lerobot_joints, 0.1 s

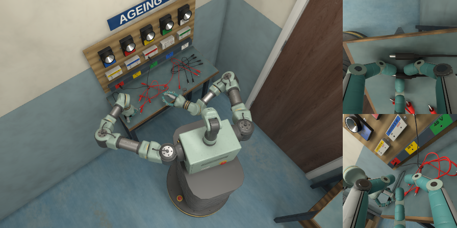R joints 84 18 -117 126 -5 -85 -59, 491 106 935, 73 69 0, 17 -18 -97, 22, tips 0 -19 146, 16 9 146, -17 10 147. L joints 90 60 -100 100 -121 96 53, 482 371 800, 0 0 -100, 74 68 0, 17, tips 0 17 133, 13 -8 133, -14 -8 133. Torso joints 265. Base. Camera -329 277 2298, 44 -11 -89, -31 -95 -3
{"right_j1.pos": 84.2, "right_j2.pos": 18.2, "right_j3.pos": -117.3, "right_j4.pos": 126.2, "right_j5.pos": -5.4, "right_j6.pos": -84.7, "right_j7.pos": -59.2, "right_grip.pos": 15, "right_thumb_x.pos": 0.0, "right_thumb_y.pos": -18.9, "right_thumb_z.pos": 146.4, "right_index_x.pos": 16.3, "right_index_y.pos": 9.2, "right_index_z.pos": 146.5, "right_middle_x.pos": -16.7, "right_middle_y.pos": 9.5, "right_middle_z.pos": 146.9, "left_j1.pos": 90.2, "left_j2.pos": 60.4, "left_j3.pos": -99.8, "left_j4.pos": 99.6, "left_j5.pos": -121.1, "left_j6.pos": 96.2, "left_j7.pos": 52.8, "left_grip.pos": 12, "left_thumb_x.pos": 0.0, "left_thumb_y.pos": 16.7, "left_thumb_z.pos": 132.8, "left_index_x.pos": 13.5, "left_index_y.pos": -7.8, "left_index_z.pos": 132.6, "left_middle_x.pos": -14.4, "left_middle_y.pos": -8.3, "left_middle_z.pos": 132.6, "t1.pos": 264.7, "forward.pos": 0.0, "left.pos": 0.0, "turn_left.pos": 0.0}

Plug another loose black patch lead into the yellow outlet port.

{"right_j1.pos": 84.2, "right_j2.pos": 18.1, "right_j3.pos": -117.3, "right_j4.pos": 126.2, "right_j5.pos": -5.4, "right_j6.pos": -84.7, "right_j7.pos": -59.2, "right_grip.pos": 15, "right_thumb_x.pos": 0.0, "right_thumb_y.pos": -18.6, "right_thumb_z.pos": 146.5, "right_index_x.pos": 16.3, "right_index_y.pos": 9.1, "right_index_z.pos": 146.4, "right_middle_x.pos": -16.3, "right_middle_y.pos": 10.0, "right_middle_z.pos": 146.9, "left_j1.pos": 90.0, "left_j2.pos": 60.4, "left_j3.pos": -99.8, "left_j4.pos": 99.5, "left_j5.pos": -121.0, "left_j6.pos": 96.0, "left_j7.pos": 52.7, "left_grip.pos": 9, "left_thumb_x.pos": 0.0, "left_thumb_y.pos": 17.7, "left_thumb_z.pos": 132.8, "left_index_x.pos": 9.5, "left_index_y.pos": -4.8, "left_index_z.pos": 132.6, "left_middle_x.pos": -14.4, "left_middle_y.pos": -7.3, "left_middle_z.pos": 132.6, "t1.pos": 264.6, "forward.pos": -0.1, "left.pos": 0.1, "turn_left.pos": 0.0}
